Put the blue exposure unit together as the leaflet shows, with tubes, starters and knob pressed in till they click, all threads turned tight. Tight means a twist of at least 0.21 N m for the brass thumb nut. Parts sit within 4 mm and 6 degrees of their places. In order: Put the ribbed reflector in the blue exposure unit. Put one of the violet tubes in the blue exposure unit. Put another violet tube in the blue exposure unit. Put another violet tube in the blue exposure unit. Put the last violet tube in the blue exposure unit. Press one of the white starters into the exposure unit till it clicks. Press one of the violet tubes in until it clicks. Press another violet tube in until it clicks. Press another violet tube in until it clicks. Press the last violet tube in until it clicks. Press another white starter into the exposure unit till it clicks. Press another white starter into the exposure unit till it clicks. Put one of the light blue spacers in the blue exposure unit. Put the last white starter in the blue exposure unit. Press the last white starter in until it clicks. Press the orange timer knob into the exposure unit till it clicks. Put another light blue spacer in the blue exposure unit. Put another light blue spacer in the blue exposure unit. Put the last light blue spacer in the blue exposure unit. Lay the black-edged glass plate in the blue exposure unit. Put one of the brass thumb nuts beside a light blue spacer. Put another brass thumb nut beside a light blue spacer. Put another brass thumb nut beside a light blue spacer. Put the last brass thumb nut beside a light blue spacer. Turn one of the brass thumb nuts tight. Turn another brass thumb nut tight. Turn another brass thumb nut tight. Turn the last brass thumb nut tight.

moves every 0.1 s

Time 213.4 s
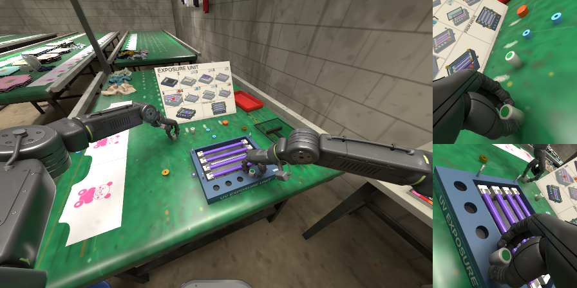C542 R530604331500600500421500561029t514519604i520561605m506561606r491535549l481534544e615555282 L446611390500600500453500412016t513476605i520447606m505447606r492466555l482467550e407552302 E500542

Rm500502500 Lt501488496i499503498m500505497r500500498l500500498
Rt499499500r500500503l500500503 Lt502483495i499505498m500507497l501500498
Rr500500502l501500501 Lr500500497
R500492499m500499500l501500501 L500497499i499507498l501500498
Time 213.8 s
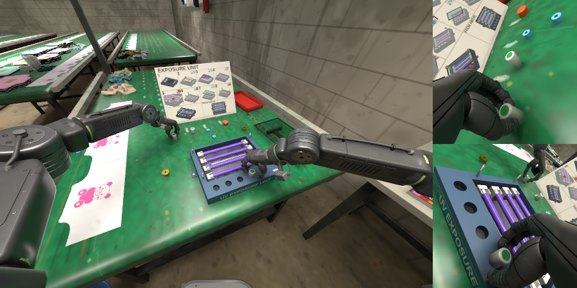C542 R530604331500600500421500561034t513516604i520562605m506563605r491534553l481533548e615555282 L446611390500600500453500412014t513474604i520446605m505448605r492466554l482467549e407552302 E500542

R500479499r500500502l501500501 L500495499t501487496r500500498
R503465502500502500500l500500501e500483499 L500486499r500500498l500500498
R509455506500505500500l500500501 L500474498
R517456513500513500500 L501459497r500500498l500500498
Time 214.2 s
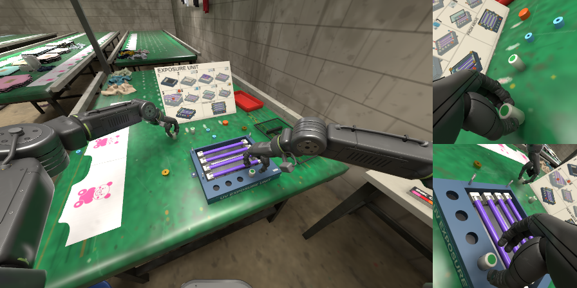C542 R531594332500600500423500563034t513516604i520562605m506562605r491534555l482533549e615551281 L446607390500600500453500412014t513474604i520447605m505447605r492466551l483467546e407551301 E500542

R525465518500523500500 L503446494e498474496
R531476523500532500500 L511447484500503500500r500500498l500500498e494472492
R534484525500536500500 L522458469500508500500e488475488
R533489524501535500500 L531474454500512500500e483483485
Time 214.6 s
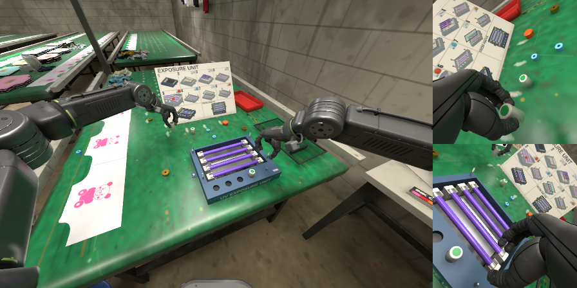C542 R539585338500600500442500581034t513516604i520562605m506562605r491534555l482533550e616547278 L448592387500600500452500412014t513474604i520447605m505447605r492466549l482467545e404542299 E500542

R528492521501530500500 L538487445499516500500r499499499l500499499e482489484
R519495515501521500500 L542495439499517499500e484493486
R510497508500512500500 L544498437499518499500e488494489
L545500436499518499500e491495491
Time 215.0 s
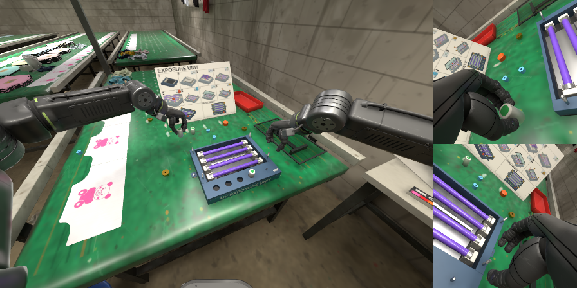C542 R548583345499600500472500596034t513516604i520562605m506562605r491534555l482533550e617546278 L463587367500600501435500424014t513474604i520447605m505448605r491466548l482466543e398538293 E500542

L545500436499519500500r500499499l500499499e496495495
L544500436499519500500e500494498
R500500499 L545500436499519499500
L545500436499518499500
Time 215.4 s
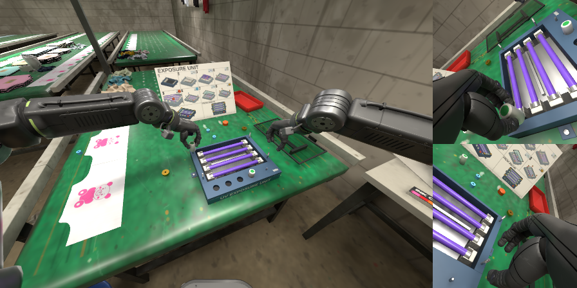C542 R548583345500600500473500596034t513516604i520562605m506562605r491534555l482533550e616546279 L478587346499600501420500439014t513473604i520447605m505448605r491465547l482465543e397536292 E500542

L545500436499518499500
L543505439500517500500e514495510
L540515442499516499500e519497513
L532525454499513499500
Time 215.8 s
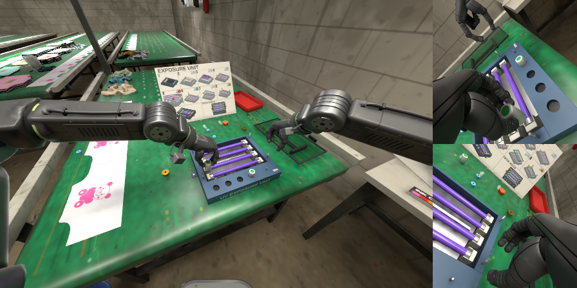C542 R548583345500600500473500596034t513516604i520562605m506562605r491534555l482533550e616546279 L493589326499600501410500456014t513473604i521447605m505448605r491465547l482465543e401534295 E500542

L520533470
L510530485
L503519494
hold
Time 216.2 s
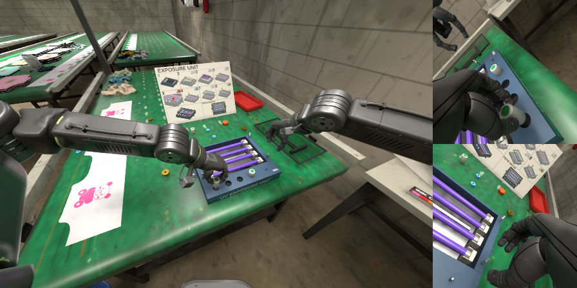C542 R548583345500600500473500596034t513516604i520562605m506562605r491534555l482533550e616546278 L498598318500600500407500462014t513473604i521447605m505448605r491465547l482465543e405537298 E500542

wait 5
L499500499
hold
hold
L499501500
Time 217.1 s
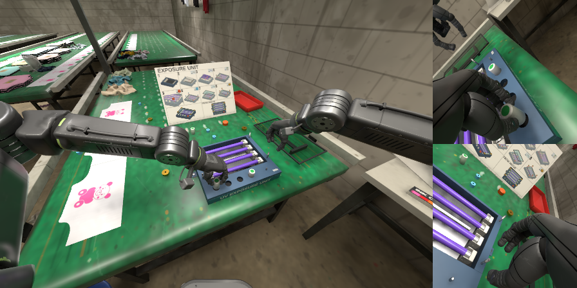C542 R548583345500600500473500596034t513516604i520562605m506562605r491534555l482533550e616546279 L498599318500600500407500462014t513474604i521447605m505448605r491465547l482465543e405538298 E500542

L498503500
L498505500
L498506500
L499507499
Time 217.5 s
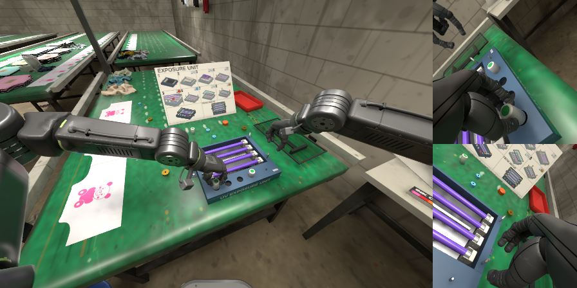C542 R548583345500600500473500596034t513516604i520562605m506562605r491534555l482533550e616546279 L498601319500600500407500462014t513474604i521447605m505448605r491465547l482465543e404539298 E500542

L499507499
L500507499
L500506499
L500504499
